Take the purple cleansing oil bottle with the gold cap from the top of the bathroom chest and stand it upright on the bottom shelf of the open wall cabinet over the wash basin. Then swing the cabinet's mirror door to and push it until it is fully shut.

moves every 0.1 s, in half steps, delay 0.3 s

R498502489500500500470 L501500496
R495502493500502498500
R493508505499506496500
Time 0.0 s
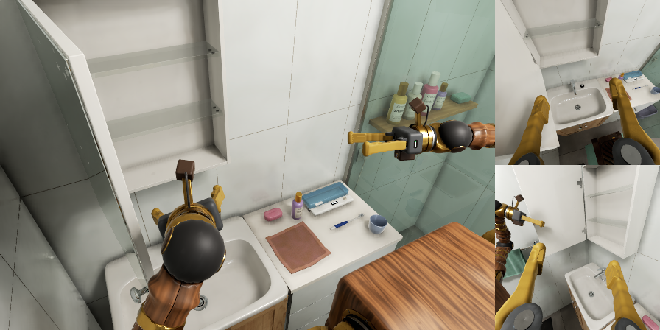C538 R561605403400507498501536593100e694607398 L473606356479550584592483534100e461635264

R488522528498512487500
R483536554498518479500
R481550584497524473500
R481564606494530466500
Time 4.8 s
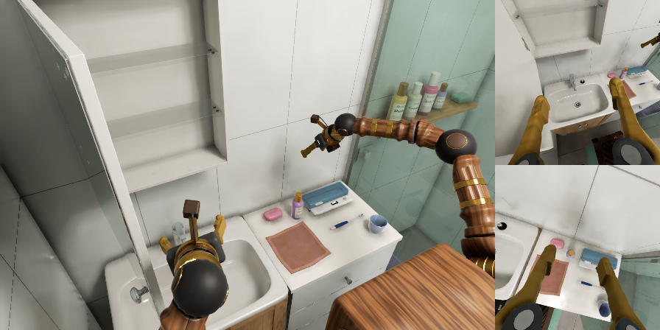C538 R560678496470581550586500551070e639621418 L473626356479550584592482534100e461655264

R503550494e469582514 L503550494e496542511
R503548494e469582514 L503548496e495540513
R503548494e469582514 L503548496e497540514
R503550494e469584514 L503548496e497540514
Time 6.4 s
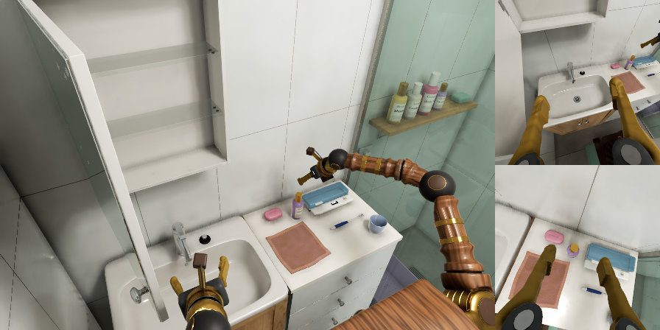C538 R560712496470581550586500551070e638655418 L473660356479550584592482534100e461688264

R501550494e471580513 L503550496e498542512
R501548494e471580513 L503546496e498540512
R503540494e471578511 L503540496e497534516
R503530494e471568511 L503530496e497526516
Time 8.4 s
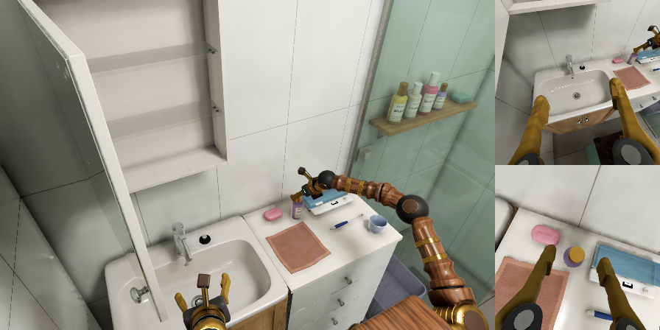C538 R556741503470581550586500552070e630682422 L473675356479550584592482534100e461705265

hold
R501500494
R503498494500500500460
R504498493500500500460
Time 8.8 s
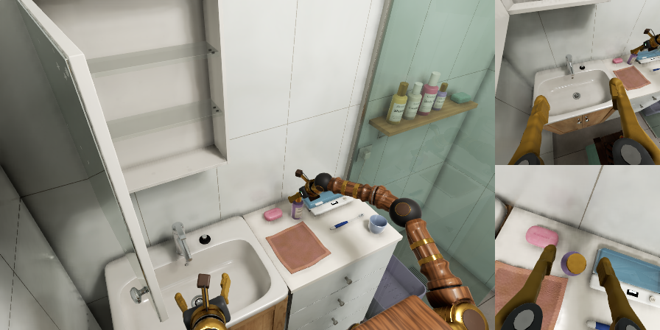C538 R554746507469581550585500552070e627687424 L473675355479550584592482534100e461705265

R504496493500500500460
R504496493502500500460
R504496493502500500460
hold
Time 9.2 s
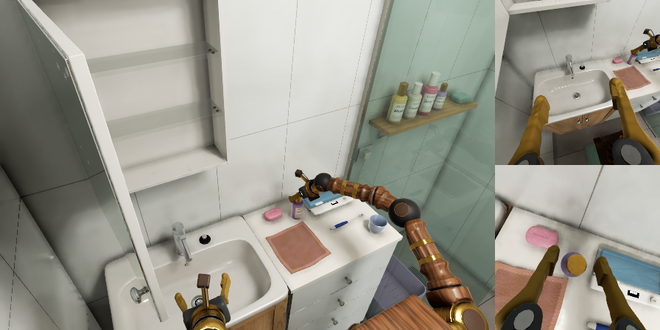C538 R554747507469581550585500552051e626688424 L473676356479550584592482534100e461705265

hold
hold
R504488493 L505504507499504504485
R504476491 L508512520498508508500
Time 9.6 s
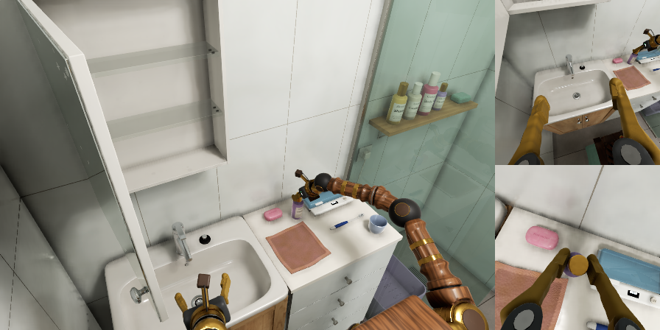C538 R554747507469581550585500552026e626688424 L473676355479550584592482534100e461705265

R503452486 L513524547495516513500
R502428480500498500500 L521536571492522519500
R495402464500494500500 L530548598491530525500
R486388446500490500500 L537558613492536529500
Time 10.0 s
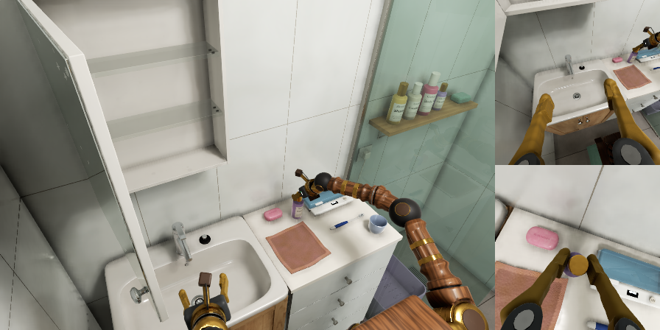C538 R554746507469581550585500552026e626688424 L473676357479550584593484532085e461705265

R476386426500484500500e487472485 L543562623494540529500
R465392410502480500500e489472484 L551562626497542528500
R459402400502476500500 L558560628502542523500
R453412395502474500500 L564556629504542519500
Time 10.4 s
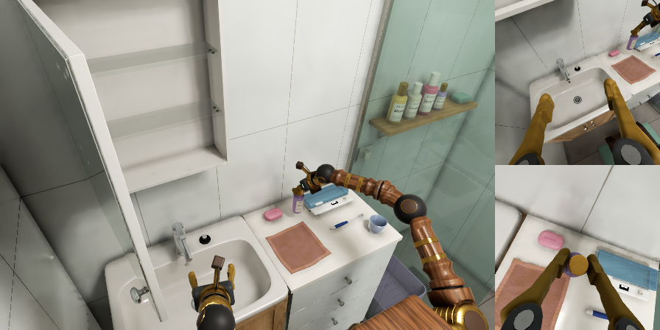C538 R552731502467581549584501555026e628681421 L477684373486552584598498517085e460702269

R452418391500472500500 L571552626512540513500
R449420388500470500500 L578548621517540505500
R451424388500472500500 L587542615523540496500
R449422386500470500500 L595532608529538489500
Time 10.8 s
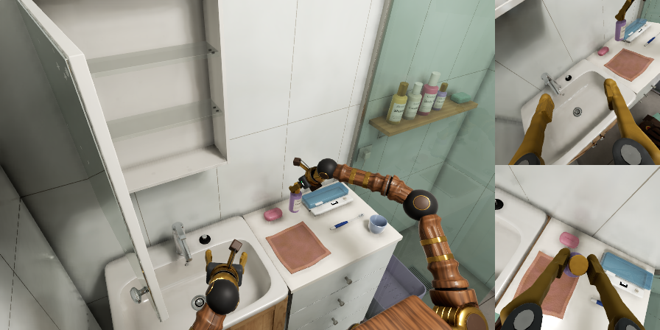C538 R546717488461580545576500565026e631672417 L485693393498552586599511496085e458696279

R451424386500472500500 L597524597532536482500
R452424391500472500500 L599518587533534476500
R457432400500474500500 L601516579534532472500
R462440413500478500500 L599514577534532470500
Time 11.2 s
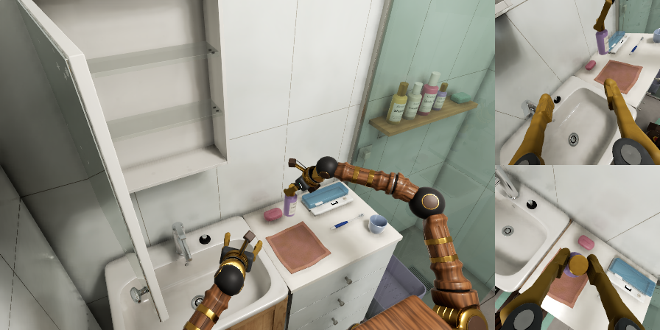C538 R539706474456580540567500574026e632666412 L496699409514544589597512479085e457693291

R473456431500482500500 L594514571530528473500
R481466451500488500500 L583516565525524476500
L563514551520518483500
L545510539
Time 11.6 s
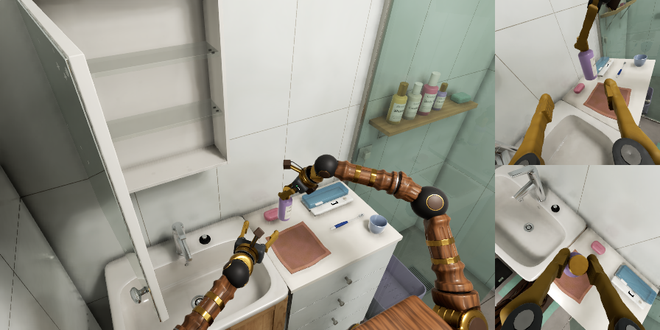C538 R531696458451581533556500583026e630661408 L510702423534525591593505464085e457695304

L526506521
hold
R503498494
L505500497500500498500
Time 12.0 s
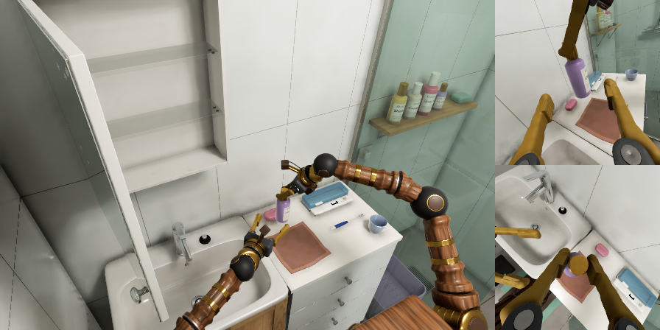C538 R529692453449581530551500586026e628659406 L521704433546511588589501454085e457704317

hold
hold
hold
hold
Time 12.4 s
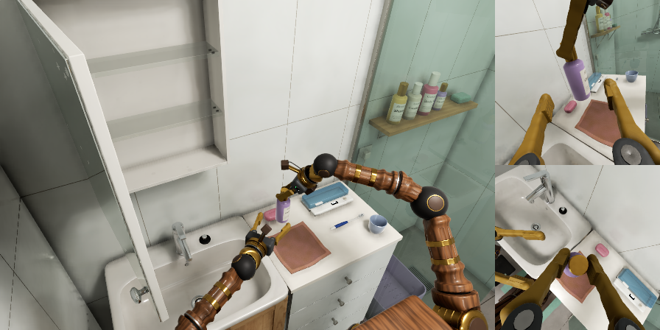C538 R529692453449581530551500586026e628659406 L522705434546509588588500453085e458706319

L507500495
R503498494 L507498493
hold
hold
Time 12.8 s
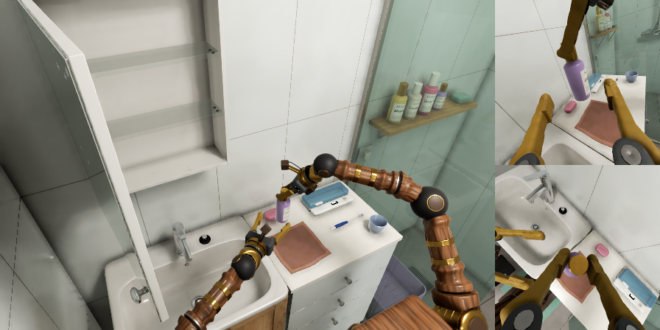C538 R529692453449581530551500586026e628659406 L522705434546509588589500453085e458706319

hold
hold
L509502504
L515502515
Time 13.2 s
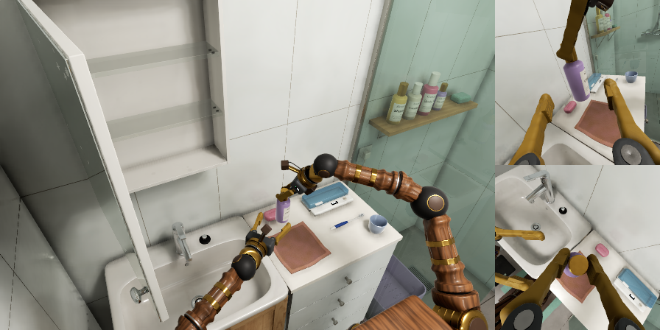C538 R529692452449581530551500586026e628659406 L522704434546509588589500454085e458706319

L527506538
L535506558
L543508570
L545506574
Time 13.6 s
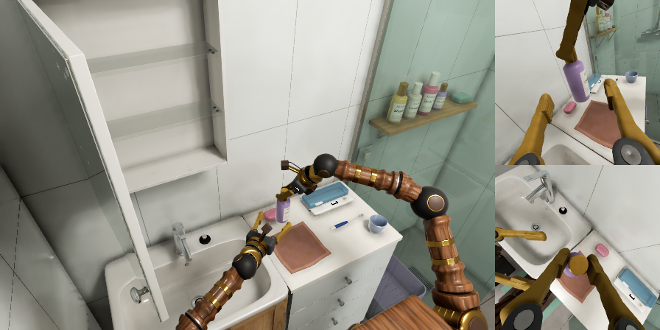C538 R529692452449581530551500586026e628659406 L523704436546509588589500453085e458706320

L542504565
L538502556
L529502540
L521502527
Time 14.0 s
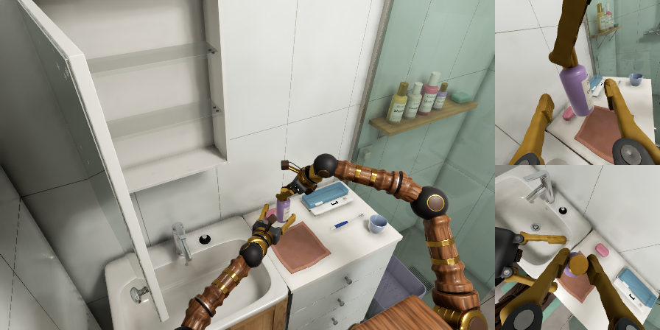C538 R529692452449581530551500586026e628659406 L528705447547509588588500453085e462707331

hold
hold
hold
L507500495500500500460
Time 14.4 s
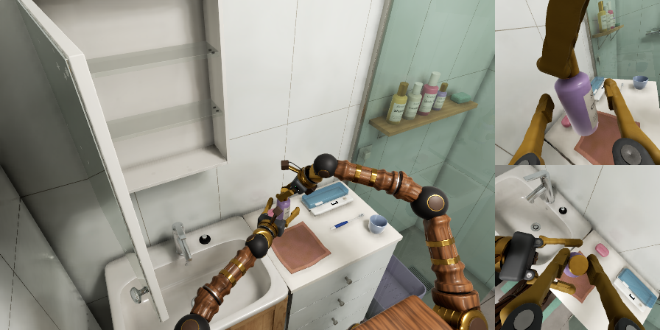C538 R529692452449581530551500586026e628659406 L532706454546509588588500453085e467707339

L507500495500500500460
L507502495500500500460
L505502495500500500460
L505502495500500500460
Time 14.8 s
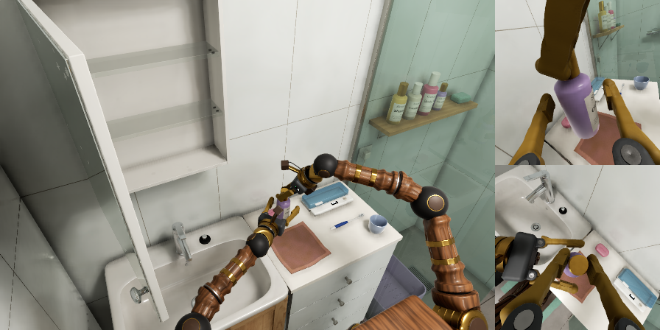C538 R529692452449581530551500586026e628659406 L532706454546509588589500454082e467707340

L505502495500500500490
L505502495500500500490
L505502495500500500490
L505502495500500500490
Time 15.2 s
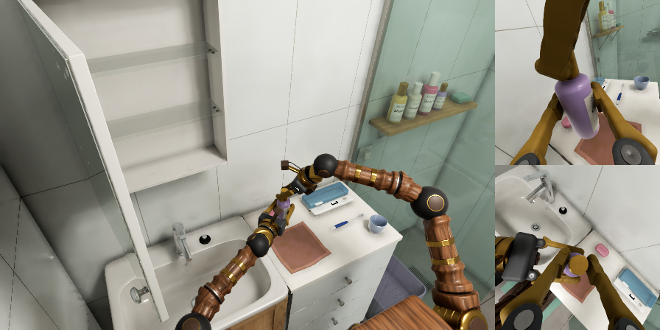C538 R529692452449581530551500586026e628659406 L532706455546509588589500454041e467707340

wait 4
R503498494500500500528
hold
hold
hold
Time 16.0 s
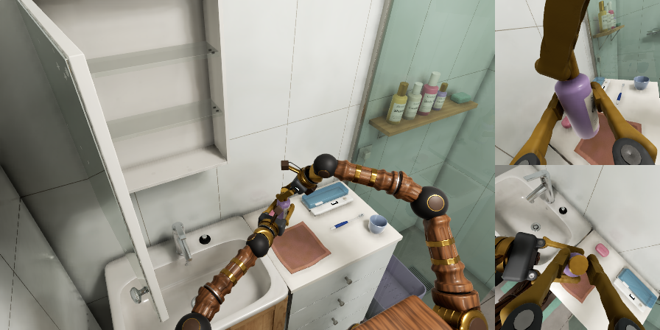C538 R529692452449581530551500586026e628659406 L532706455546509588589500454040e467708340

hold
hold
R505496495
R510488492
R519470487 L505500495500498500500
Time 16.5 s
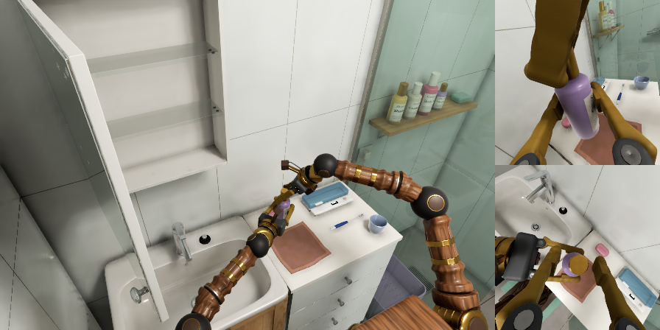C538 R529692452449581530551500586054e628659406 L532706455546509588589500454040e467708340

R531450480e496506507 L501498494500494500500
R548434473500502500500 L493498495500484500500
R569428471500506500500 L483496495502472500500e508556520
R593438473500514500540 L473494493502462500500
R614458482498522498540 L463488493504452499500
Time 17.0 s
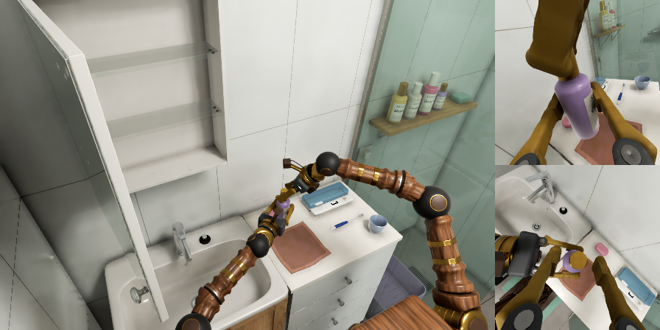C538 R530690452449581530551500586054e630658405 L532706455546509589589500454040e467709340

R631480489498528498540 L451478490504448499500
R639498497497532495536 L442466486504446499500
R635506498496532497500 L432452485502444498500
R622510500497530495500 L420438482502444498500
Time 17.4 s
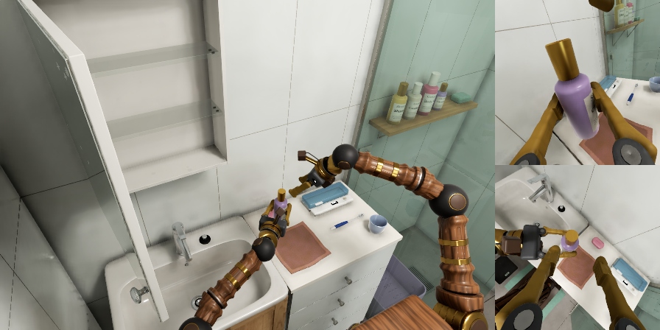C538 R542679448451581533556500583064e640654402 L528705454530508595595501470040e468716341

R600510499496526497500 L408420480502446498500
R574508498498518498500 L396406478500446500500e510456512
R547504497498512498500 L391394474500450500500
L389386472500454500500
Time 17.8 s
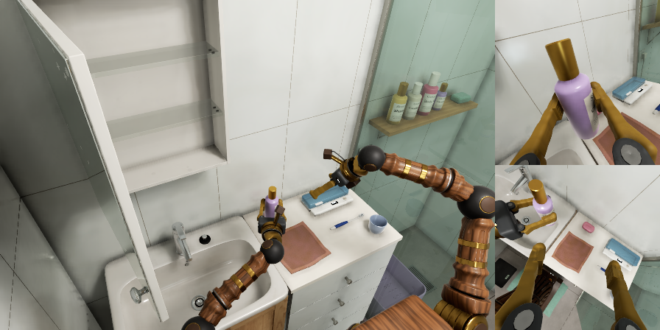C538 R563679448458582539569500573100e657652398 L519700452501507600600500499040e469717343

L391382472500460500500
L391380472498464500500
L391380472498466498500
L393380473498466498500
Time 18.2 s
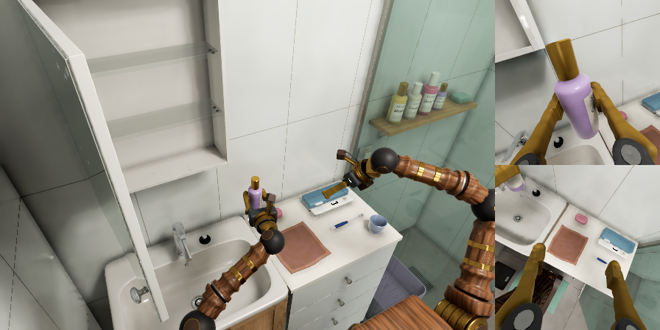C538 R572680449462582542574500567100e664653395 L504687450478507597597500523040e469709343

L392380477500468500500
L391382483500470500500e529448516
L393394503500476500500
L396412531500486500500
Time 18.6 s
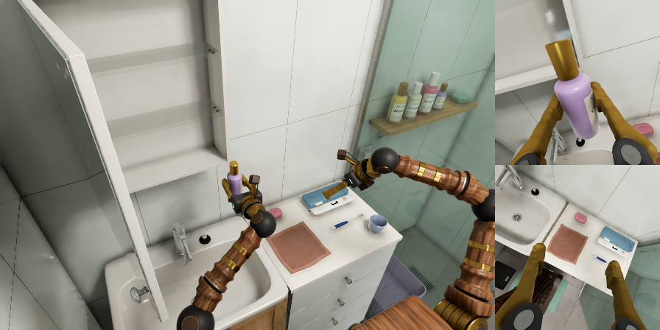C538 R573680449463583542575500566100e664653395 L487670446459508591591500541040e470698341

L406438561500498500500
L422464585500510500500
L439486592502516500500
L452500586502518502500
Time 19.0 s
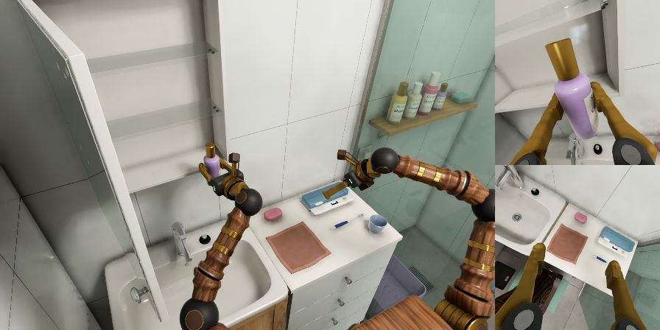C538 R573680448463583542575500566100e664653395 L468651446445509583583500555040e474689342

R503498496 L466508569502516502500
L479514545
L491516525
L500514508502504500500
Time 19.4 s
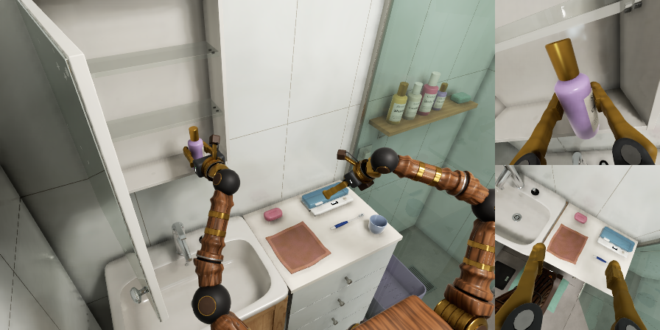C538 R573680449463583542575500566100e664653395 L457646458449510585586500551040e481685348

hold
hold
hold
L506500491
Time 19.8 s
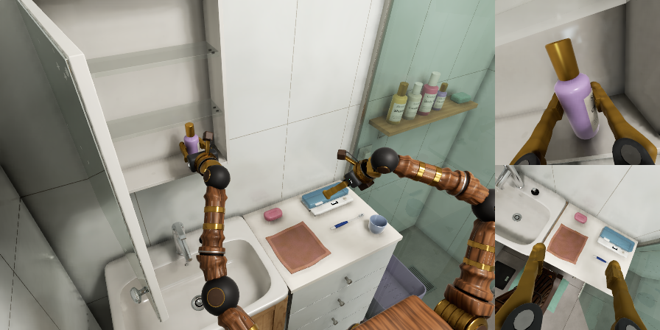C538 R573680449463583542575500566100e664653395 L453648466453509588588500547040e485684352

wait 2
L506502491
L506504491
L506508491
L506510491
L506512491
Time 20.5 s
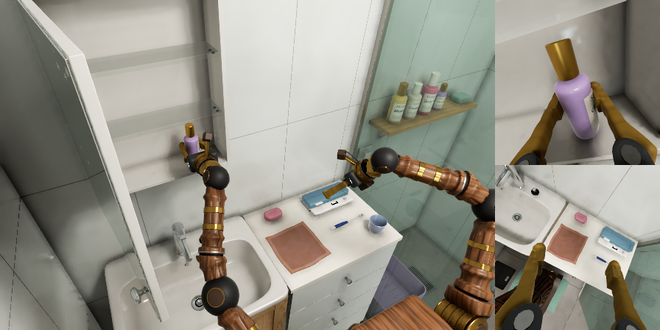C538 R573680449463583542575500566100e664653395 L453648467454509588589500546040e485685352

L506510491
L505510493
L505510493
R503500496 L506500491500500500500
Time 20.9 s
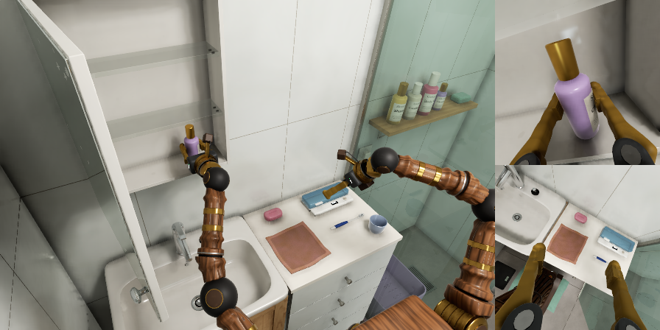C538 R573680449463583542575500566100e664653395 L453650467454509588589500546040e484686352

hold
L505500493
hold
hold
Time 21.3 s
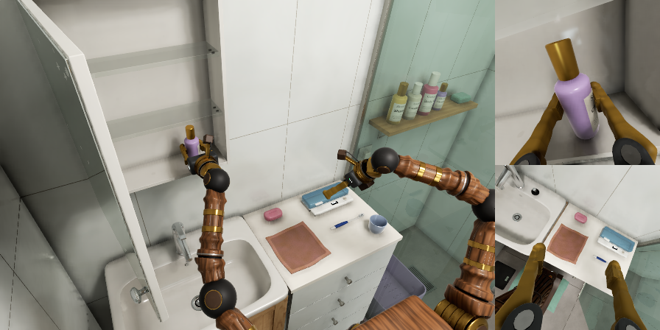C538 R573680448463583542575500566100e664653395 L453650467454508588589500546040e483686351

hold
L505502493500500500539
hold
hold
hold
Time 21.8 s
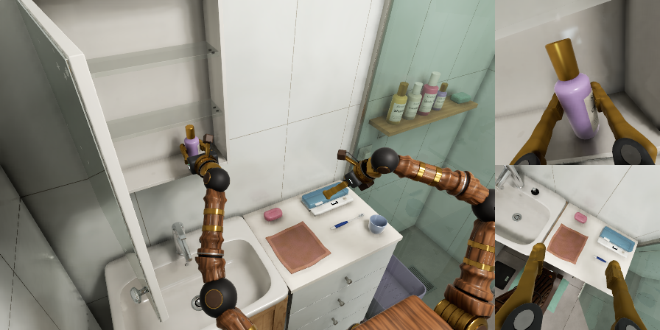C538 R573680449463583542575500566100e664653395 L453650467454508588589500546040e484686352

L504502491
L507500483
L514500472
L527498446
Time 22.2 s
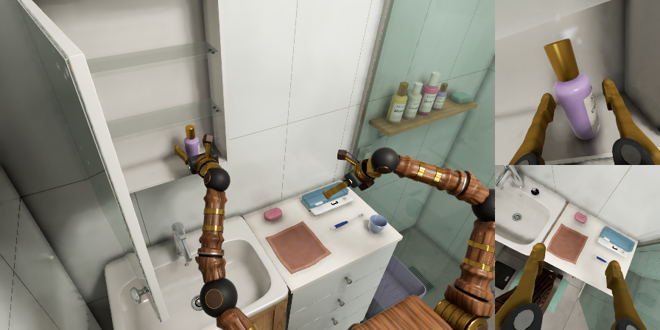C538 R573680449463583542575500566100e664653395 L453650467454508588589500546080e484686352

L541496418
L551504396502502502500
L556518383501504506500
L550550390503506517500e430562433
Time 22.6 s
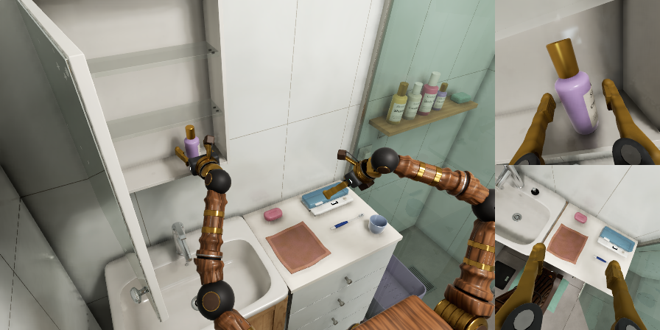C538 R573680449463583542575500566100e664653395 L454650464454508588589500546080e481687350

L540582402507510528500e427584425
L533594407505510538500e434588422
L528586401502510543460
L530556388495508548460
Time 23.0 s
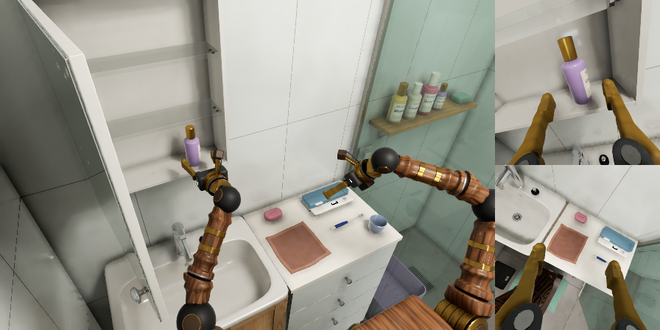C538 R573680449463583542575500566100e664653395 L461651451454506589589502546080e470691338

L531524374488504551460
L531494363484500550460
L530472359480496549460
L531456355478494549477e491478421
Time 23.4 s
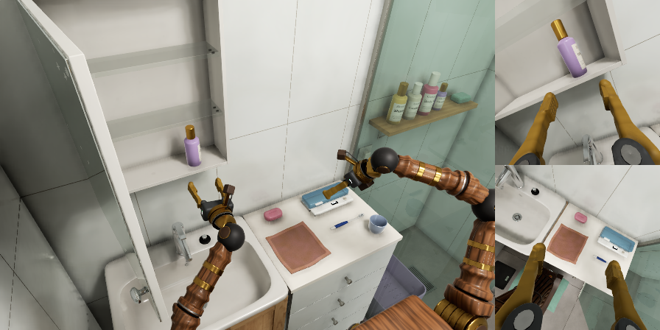C538 R573680449463583542575500566100e664653395 L466665434459495591589521541063e459703322

L531446355476492548500e496474426
L529440353474490548500e501474435
L529434353474490548500
L527430352474490548500
